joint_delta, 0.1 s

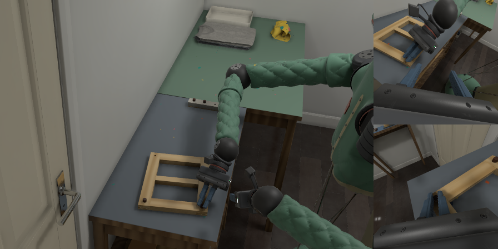R joints 71 15 -95 111 -138 40 36, 590 317 35, 20 77 -60, 97 -25 0, 12. L joints 101 104 -116 142 -72 38 -42, 456 341 129, 34 -71 -61, -90 -43 0, 70. Torso joints 599. Camera 434 1501 1156, 16 -81 -56, -97 -23 6

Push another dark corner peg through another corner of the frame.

R505497497498512506497524 L501501501501500501501500 T499
